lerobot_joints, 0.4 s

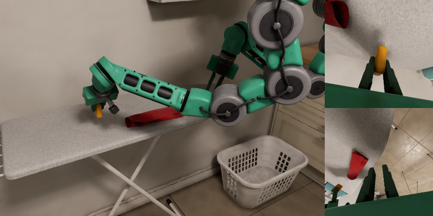R joints -49 -20 31 116 129 136 55, 276 79 994, 22 26 -94, -81 -49 -33, 20. L joints 34 -21 65 62 56 -96 -17, 518 454 966, 59 -14 -79, 24 97 1, 21. Torso joints 346. Base. Camera -310 908 1453, 64 -61 -47, -69 -72 0
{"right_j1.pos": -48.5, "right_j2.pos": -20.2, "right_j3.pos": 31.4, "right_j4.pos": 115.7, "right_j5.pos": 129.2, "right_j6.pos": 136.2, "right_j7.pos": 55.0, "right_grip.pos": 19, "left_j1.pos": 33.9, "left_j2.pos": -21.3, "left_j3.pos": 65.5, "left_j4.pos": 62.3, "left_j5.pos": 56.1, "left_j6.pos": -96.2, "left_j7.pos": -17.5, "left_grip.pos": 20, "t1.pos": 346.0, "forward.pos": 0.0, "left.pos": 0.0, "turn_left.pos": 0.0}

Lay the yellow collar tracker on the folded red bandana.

{"right_j1.pos": -48.6, "right_j2.pos": -20.2, "right_j3.pos": 31.3, "right_j4.pos": 115.8, "right_j5.pos": 129.2, "right_j6.pos": 136.0, "right_j7.pos": 55.1, "right_grip.pos": 19, "left_j1.pos": 24.4, "left_j2.pos": -42.4, "left_j3.pos": 69.3, "left_j4.pos": 80.7, "left_j5.pos": 50.9, "left_j6.pos": -93.3, "left_j7.pos": -10.2, "left_grip.pos": 15, "t1.pos": 346.0, "forward.pos": -0.1, "left.pos": -0.1, "turn_left.pos": 0.0}
